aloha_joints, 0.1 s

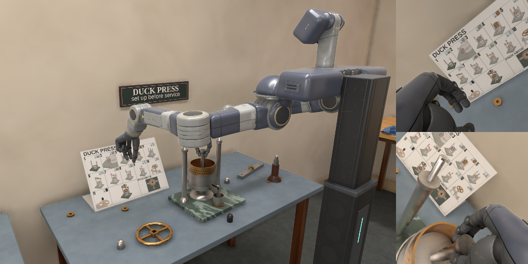R joints -4 72 -85 78 37 -73 66, 505 148 241, 3 1 -100, 94 34 3, 13, tips 16 31 124, 25 59 125, 8 60 126, -10 43 56, -22 42 51. L joints 80 87 -92 76 88 -51 -1, 532 504 294, 0 0 -100, -100 -5 0, 23, tips 15 -28 124, 24 -66 125, 7 -66 125, -10 -40 66, -22 -39 59. Torso joints 650. Base. Camera -512 1008 740, 74 -61 -28, -63 -78 2
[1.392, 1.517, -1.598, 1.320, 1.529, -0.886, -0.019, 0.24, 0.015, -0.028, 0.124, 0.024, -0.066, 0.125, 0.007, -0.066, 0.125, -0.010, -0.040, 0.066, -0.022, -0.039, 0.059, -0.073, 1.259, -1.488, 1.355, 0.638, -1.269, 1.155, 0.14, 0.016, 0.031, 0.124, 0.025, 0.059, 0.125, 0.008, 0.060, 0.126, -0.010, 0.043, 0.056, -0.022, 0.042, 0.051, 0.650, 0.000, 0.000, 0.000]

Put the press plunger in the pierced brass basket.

[1.394, 1.515, -1.599, 1.323, 1.528, -0.884, -0.019, 0.23, 0.015, -0.027, 0.124, 0.024, -0.066, 0.125, 0.007, -0.066, 0.125, -0.010, -0.040, 0.065, -0.021, -0.039, 0.059, -0.074, 1.218, -1.514, 1.334, 0.596, -1.228, 1.172, 0.00, 0.017, 0.054, 0.116, 0.022, 0.049, 0.122, 0.006, 0.046, 0.118, -0.011, 0.042, 0.056, -0.022, 0.042, 0.051, 0.652, 0.000, 0.000, 0.000]
